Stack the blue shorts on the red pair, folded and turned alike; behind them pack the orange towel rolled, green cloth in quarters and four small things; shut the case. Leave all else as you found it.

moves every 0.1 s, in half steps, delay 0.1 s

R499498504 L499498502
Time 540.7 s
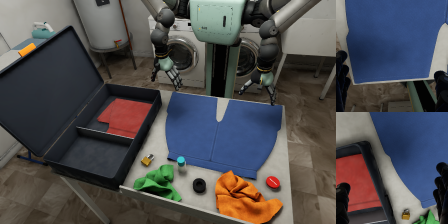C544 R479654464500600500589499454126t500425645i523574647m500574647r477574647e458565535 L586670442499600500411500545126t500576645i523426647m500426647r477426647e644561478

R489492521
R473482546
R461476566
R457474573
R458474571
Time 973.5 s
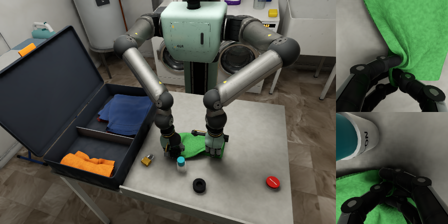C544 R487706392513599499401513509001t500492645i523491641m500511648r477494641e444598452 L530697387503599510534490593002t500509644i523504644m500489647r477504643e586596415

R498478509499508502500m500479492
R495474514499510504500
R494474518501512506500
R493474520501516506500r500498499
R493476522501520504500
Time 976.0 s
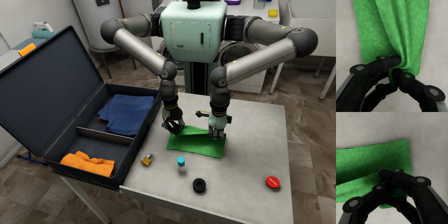C544 R488687415505600498405505531000t500495644i523490641m500513649r477493641e433583459 L535688404501600503539497592002t500509644i523504644m500489647r477504643e600591419

R508498537 L511496534498502500500
R508498537 L511496534498504500500
R506502530 L509500529
R503508520 L504506517
R496516501 L500516498502500500500
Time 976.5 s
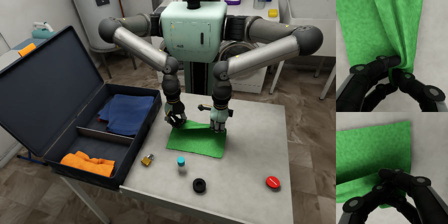C544 R491687423505600498405505531000t500495644i523490641m500513649r477493641e431582460 L538688412500600501541498591002t500509644i523504644m500489647r477504643e605591421

R490522486 L496522483504498499500
R488524476 L492524475505496497500
R487522472 L491522473505496497500
R486518471 L491516473505498497500
R489512472 L492512475506498499500
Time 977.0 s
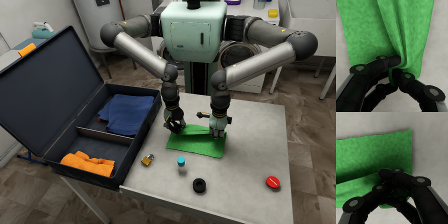C544 R489693418505600498405505531000t500495644i523490641m500513649r477493641e432586458 L536694406502600505538494592002t500509644i523504644m500489647r477504643e601594419

R492506484 L496506485
R495502495 L499502494
hold
hold
hold
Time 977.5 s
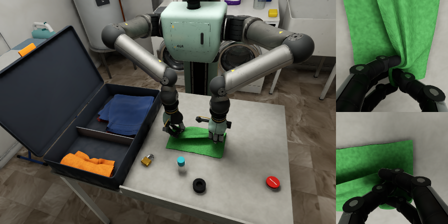C544 R488694414505600498405505531000t500495644i523490641m500514649r477493641e433587458 L535696403502600508537492592002t500509644i523504644m500489647r477504643e598596418

hold
R494504493500502502500 L498502492498498500500
R490508486501502504500 L498508484496498501500
R489512482501500504500 L497512480494498501500
R489514482501500504500 L497512480494498501500
R490514484501500506500 L497512482494498501500e489502497
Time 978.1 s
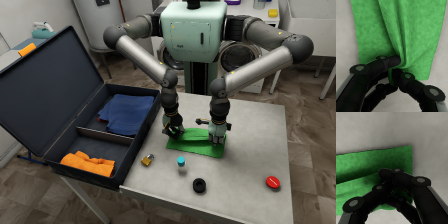C544 R487696412503600499405503531000t500495644i523490641m500513649r477493641e435588457 L534697400501600505536495593002t500509644i523504644m500489647r477504642e598597418

R490514486501500506500 L498514484494498500500
R491516488501500506500 L498516486492498502500
R489520488501498506500 L499518488492500502500
R491522490502498508500 L499520490490500502500
R489520490502498508500 L500520492492500502500
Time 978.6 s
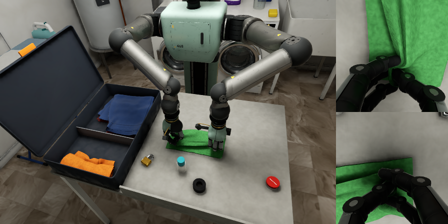C544 R486701408499600501405499530000t500495644i523490641m500514649r477493641e441591454 L533702396499600499534501594002t500509644i523504644m500489647r477504642e597598417

R493512496
R494502500499500502500 L502502500
R492500502 L502500501498500500500
hold
L502498501
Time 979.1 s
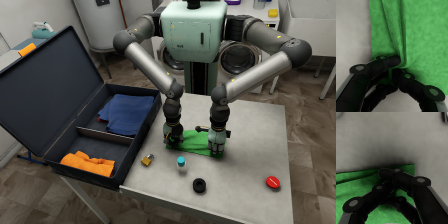C544 R485703406496600501404496529000t500495644i523490641m500514649r477493641e444593453 L533704394498600496534505594002t500509644i523503644m500489647r477504642e598600417

Lt500478487m500516493r500504498
R490500502t500510493i500509503m500487494r500508503 L501498498t500488493i500498499m500508496r500494501
R488500503500500502500t500489499i500528506m500505497r500521505 L501500498498502499500t500509499i500485501m500492499r500483503
R486500503t500477501i500539506m500513498r500535506 L501500496t500523501i500472502m500481500r500471504
R489498505500500502500t500473501i500534503m500516498r500531504 L501498496t500527502i500474502m500481500r500473503
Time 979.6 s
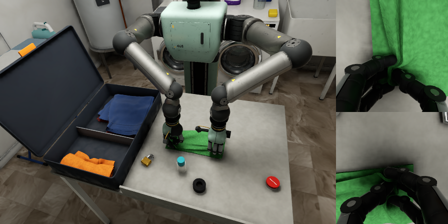C544 R484704406495600502405495529006t500491643i523504645m500515647r477503644e444593453 L533705394498600495534506594007t500511643i523495645m500486646r477495644e598600417

R493498504500500502500t500475501i500521500m500517499r500523501 L497496497498500500500i500479501m500484500r500479502
R493498504t500486501m500510500r500512500 L495496497t500511501i500486501m500493500r500487501
R493498504500500502500t500494500m500505500r500506500 L497498495498500500500t500506500i500493500r500493500
R493498504i500501500r500502500 L497498495
R493498504500500502500 L497498497498500500500t500501500
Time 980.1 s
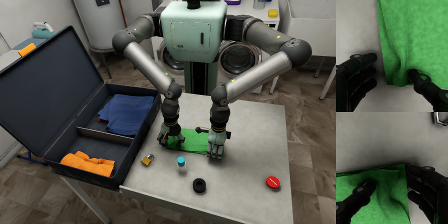C544 R482704407493600502405493529048t500466645i523532646m500532646r477532647e444593453 L533704392498600494534507594048t500534645i523469647m500468647r477469647e597600417

R493498504 L497498497
R493496506 L497498497498500500500
R493496506500500502500 L497496497498500500500t500499500
R493498504 L497496497498500500500
R493498504 L497498497498500500500
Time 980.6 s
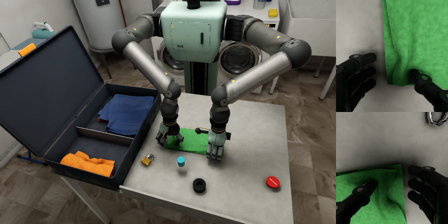C544 R481703407492600503405491529049t500466645i523532646m500532646r477532647e443592453 L532704390497600492534508594049t500535645i523468647m500468647r477468647e597600417

R493498504 L497498497498500500500t500499500
R493498504500500502500 L497496497498500500500
R493496504 L497496497498500500500
R493496504 L497496497
R495490503 L498490499
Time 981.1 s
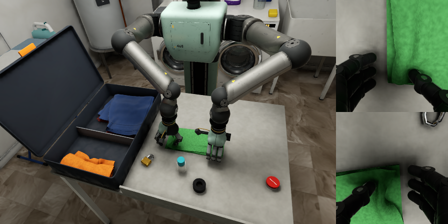C544 R479703408491600503405490529049t500466645i523532646m500532646r477532647e443592454 L532704389497600491534510593048t500534645i523468647m500468647r477468647e597600417

R497484503 L499482502
R499474502 L499472502
R499468504 L500464502
R500464506500500498500 L504454501e506472507
R501466510499500494500 L510448499
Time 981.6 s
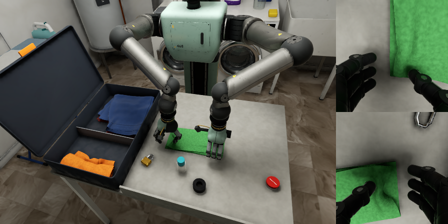C544 R479697408491600503405491529049t500466645i523532646m500532646r477532647e442589455 L532697388497600491534510593048t500534645i523468647m500468647r477468647e598597417

R501468512498500492500 L518440497
R502472514496500493500 L526438495
R503480518498500490500 L538440488
R505486519498500490500 L544448487
L531468492
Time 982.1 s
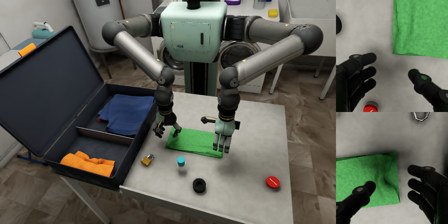C544 R479690411498600500404498529049t500466645i523532646m500532646r477532647e435584458 L539682386497600491534510593048t500534645i523468647m500468647r477468647e605590421

R500498506500500498500
hold
hold
R502510510499502496500e496506499
R506522517499504494500e488510501
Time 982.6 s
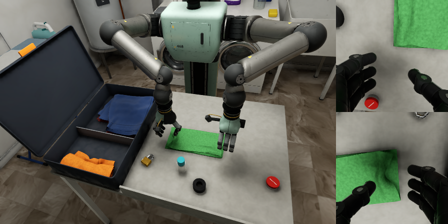C544 R480690412500600500404500530049t500466645i523532646m500532646r477532647e432584459 L542680385497600491534510593048t500534645i523468647m500468647r477468647e608589423

R509528518498504492500e484520500
R508528516498504492500
R506528515496504493500
R506528515497504495500
R504528515499502494500
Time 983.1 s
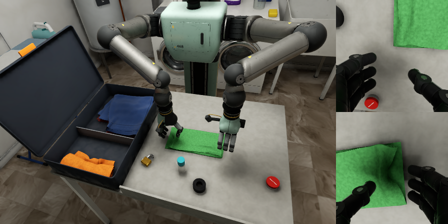C544 R482698416507600498406507533049t500466645i523532646m500532646r477532647e428588460 L542680385497600491534510593048t500534645i523468647m500468647r477468647e608589423

R503528514499502496500
R502524510
R501516504
R500512502
R499512502500500498500
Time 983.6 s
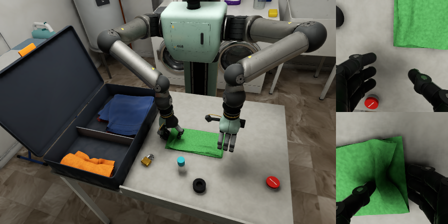C544 R483704418508600497406509534049t500466645i523532646m500532646r477532647e426593459 L542680385497600491534510593048t500534645i523468647m500468647r477468647e608589423

R499506502
hold
L499498502
Rt500501500
Ri500499500m500499500r500499500
R500502502t500505500i500496500m500496500r500495500
R502502501498500499500
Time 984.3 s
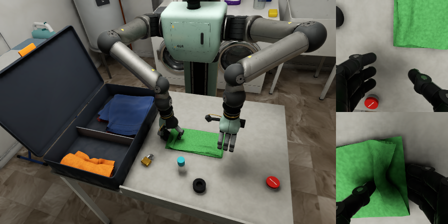C544 R483706418509600497407509534048t500466645i523531646m500532646r477531646e426594459 L542680385497600491534510593048t500534645i523468647m500468647r477468647e608589423

R504502501i500496500m500496500
R506502500499500496500t500505500i500496500m500496500r500495500
R506502500499500496500t500505500i500496500m500496500
R506502500499500496500t500505500i500496500m500496500r500496500
R506502500499500496500t500505500i500496500m500496500r500496500
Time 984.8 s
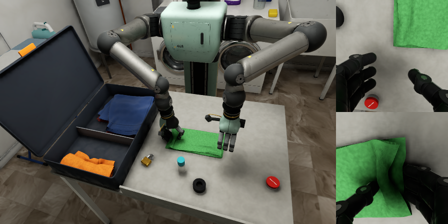C544 R484706417511599496407512534037t500472645i523526646m500527646r477525646e426595459 L542680385497600491534510593048t500534645i523468647m500468647r477468647e608589423

R506502500499500496500t500504500i500496500m500496500r500496500
R506502500499500496500t500504500i500496500m500496500r500496500
R506502500499500496500t500504500i500496500r500496500
R506502500497500497500t500504501i500496501m500496501r500496501
R506502500497500497500t500504501i500496501r500496501
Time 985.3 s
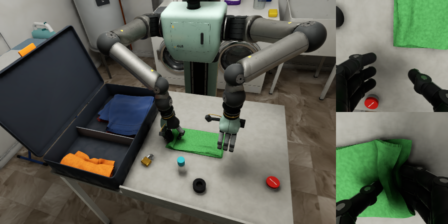C544 R486706417514599495407514534026t500479644i523520646m500522646r477520646e425595459 L542680385497600491534510593048t500534645i523468647m500468647r477468647e608589423

R506502500499500496500t500504500i500496500m500496500r500496500
R506504500499500496500t500505500i500495500m500495500r500495500
R506504500499500496500t500505500i500494500m500495500r500494500
R504502501499500496500t500504500
R504502501499500496500t500505500i500495500m500496500r500495500
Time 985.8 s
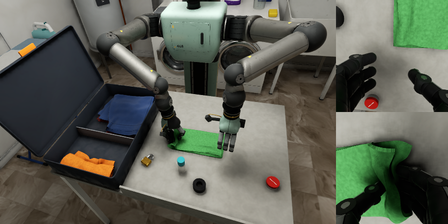C544 R488706416516598494408517534014t500485645i523514647m500517646r477513647e424596459 L542680385497600491534510593048t500534645i523468647m500468647r477468647e608589423

R504502501t500505500i500494500m500495500r500494500
R504502501500500498500t500505500i500494500r500494500
Rt500505500i500494500m500495500r500494500
Rt500501500i500494499m500495500r500493499
Ri500493500m500494500r500493499
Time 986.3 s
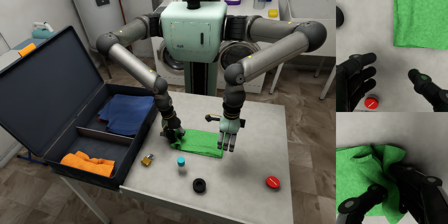C544 R489705416518598493408519534008t500488646i523507647m500514647r477508648e424597459 L542680385497600491534510593048t500534645i523468647m500468647r477468647e608589423

Ri500493499m500493499r500493499
Rm500493499
Rm500493499
Rt500512495i500494497m500493497r500493496
Rt500522490i500489495m500489495r500488494
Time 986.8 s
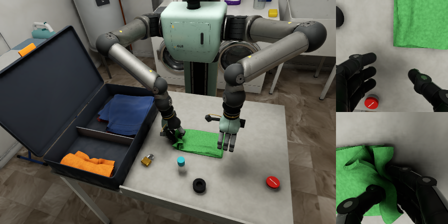C544 R489705416518598493408519534007t500485646i523503647m500510648r477503648e424597459 L542680385497600491534510593048t500534645i523468647m500468647r477468647e608589423

Rt500529484i500485492m500485493r500485492
hold
Rm500484493
hold
R499500504
R501488504500500502500
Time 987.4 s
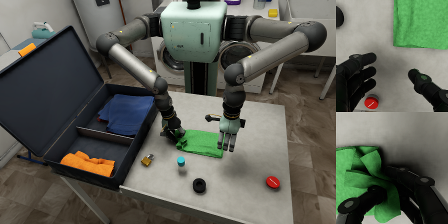C544 R489706416518598493408520534005t500488645i523498645m500511647r477499646e424597459 L542680385497600491534510593048t500534645i523468647m500468647r477468647e608589423

R502476501501500506500
R506470500501500506500
R506470500502500508500
R506470499502500508500
R508470498504500507500
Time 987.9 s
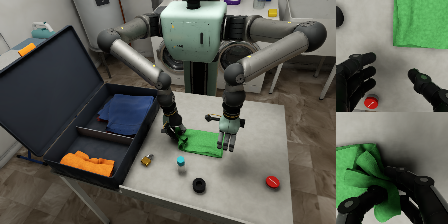C544 R490699415513599495407514534005t500489645i523498645m500511647r477499646e427593459 L542680385497600491534510593048t500534645i523468647m500468647r477468647e608589423

R510470498503500505500
R512472499501500506500
R510472499501500506500
R512472497501500506500
R512474497501500506500
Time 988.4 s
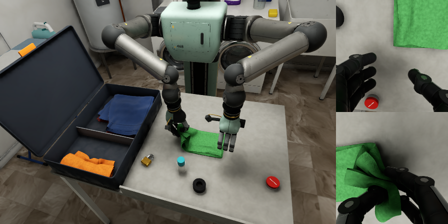C544 R493692414508600497407508535005t500489645i523498645m500511647r477499646e433587458 L542680385497600491534510593048t500534645i523468647m500468647r477468647e608589423

R512476499501500506500
R506484500
hold
hold
hold
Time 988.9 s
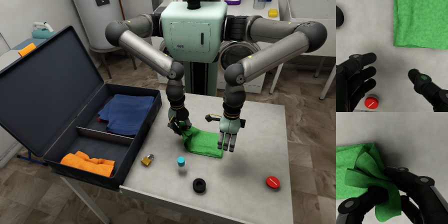C544 R495688414504600498406505535005t500489645i523498645m500511647r477499646e438585457 L542680385497600491534510593048t500534645i523468647m500468647r477468647e608589423

R500496502
R504478499500498500500
R510458498500498502500
R512448497
R510448498500498502500
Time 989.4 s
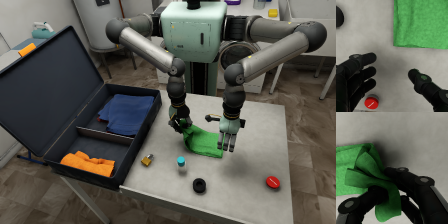C544 R496683413504600499406504534005t500489645i523498645m500511647r477499646e439582457 L542680385497600491534510593048t500534645i523468647m500468647r477468647e608589423

R505448497500498502500
R502450500501498504500
R502448500
R500448500e516466512
R495448497500500502500e514468513
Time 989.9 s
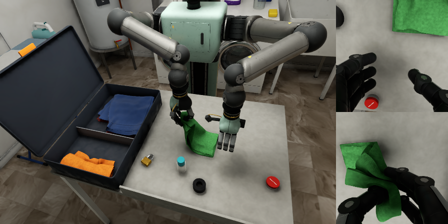C544 R498669412502600499405502532005t500489645i523498645m500511647r477499646e443574460 L542680385497600491534510593048t500534645i523468647m500468647r477468647e608589423

R493446496500498502500
R494448493
R492450494
R492450494500500502500
R490448492
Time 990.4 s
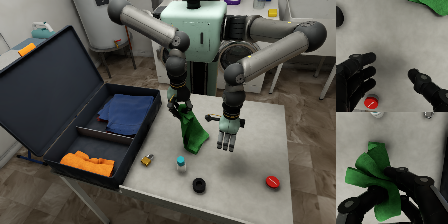C544 R496655410501600500405501532005t500489645i523498645m500511647r477499645e445566464 L542680385497600491534510593048t500534645i523468647m500468647r477468647e608588423

R486450493e517470516
R482450492e516464523
R480452493e513470519
R476454494
R473454492
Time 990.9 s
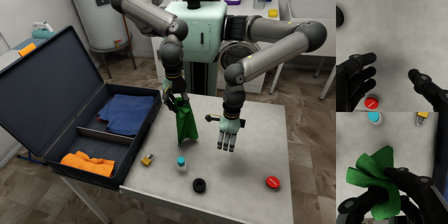C544 R492642407500600500405500532005t500489645i523498645m500512647r477499645e449558469 L542680385497600491534510593048t500534645i523468647m500468647r477468647e608588423

R476458494
R485474498
hold
hold
hold
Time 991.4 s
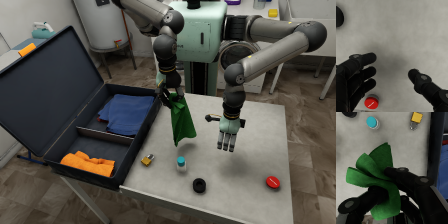C544 R488636406500600500405500532005t500489645i523498645m500512647r477499645e449554472 L542680385497600491534510593048t500534645i523468647m500468647r477468647e608588423

hold
hold
R497498505
hold
hold
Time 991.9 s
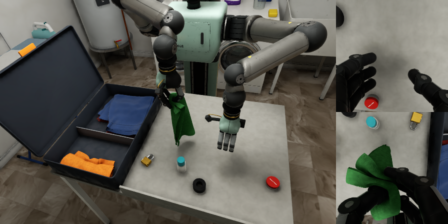C544 R488636406500600500405500532005t500489645i523498645m500512647r477499645e449554472 L542680385497600491534510593048t500534645i523468647m500468647r477468647e608588423

hold
hold
hold
hold
hold
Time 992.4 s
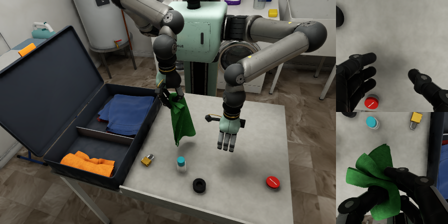C544 R488636406500600500405500532005t500489645i523498645m500512647r477499645e449554472 L542680385497600491534510593048t500534645i523468647m500468647r477468647e608588423

hold
hold
hold
hold
hold
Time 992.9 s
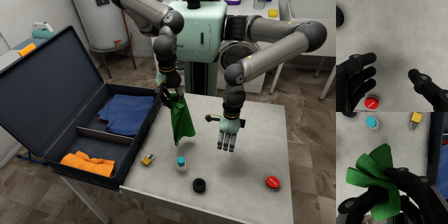C544 R488636406500600500405500532005t500489645i523498645m500512647r477499645e449554472 L542680385497600491534510593048t500534645i523468647m500468647r477468647e608588423

hold
hold
hold
hold
hold
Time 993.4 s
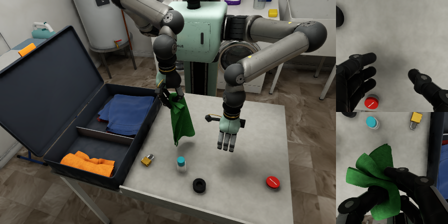C544 R488636406500600500405500532005t500489645i523498645m500512647r477499645e449554472 L542680385497600491534510593048t500534645i523468647m500468647r477468647e608588423

hold
hold
hold
hold
hold
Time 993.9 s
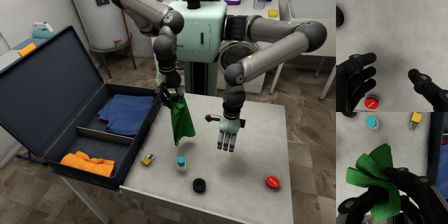C544 R488636406500600500405500532005t500489645i523498645m500512647r477499645e449554472 L542680385497600491534510593048t500534645i523468647m500468647r477468647e608588423

hold
B500494500
B502480500
B503465500
B504454500
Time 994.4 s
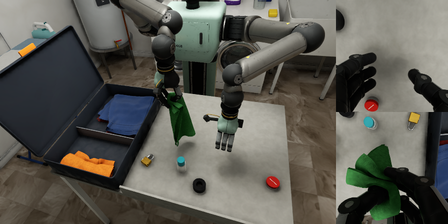C544 R485636407499600500405499531005t500489645i523498645m500512647r477499645e446554473 L538680386496600491534510593048t500534645i523468647m500468647r477468647e604588424

B503453500
B503459500
B502476500
hold
hold
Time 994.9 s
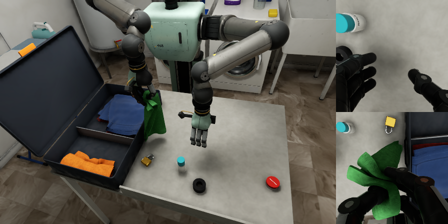C544 R462636412501600500405501532005t500489645i523498645m500512647r477499645e425554478 L516679392498600491534510593048t500534645i523468647m500468647r477468647e584588429

hold
hold
hold
hold
hold
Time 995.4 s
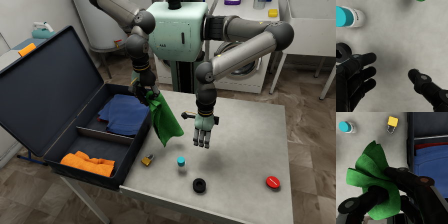C544 R464636412500600500405500532005t500489645i523498645m500512647r477499645e425554477 L518680391497600491534510593048t500534645i523468647m500468647r477468647e584588429

hold
hold
hold
hold
hold
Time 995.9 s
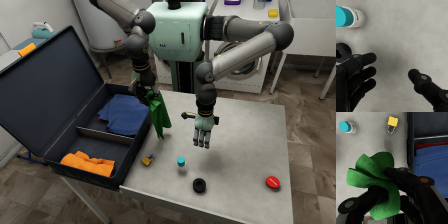C544 R465636412500600500405500531005t500489645i523498645m500512647r477499645e425554477 L519680391497600491534510593048t500534645i523468647m500468647r477468647e584588429

hold
hold
hold
hold
hold
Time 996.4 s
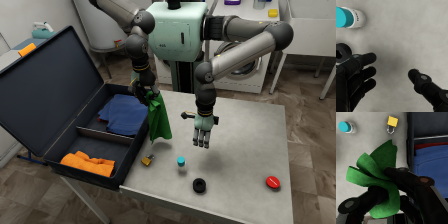C544 R465636412500600500405500532005t500489645i523498645m500512647r477499645e425554477 L518680391497600491534510593048t500534645i523468647m500468647r477468647e584588429

hold
hold
hold
hold
hold
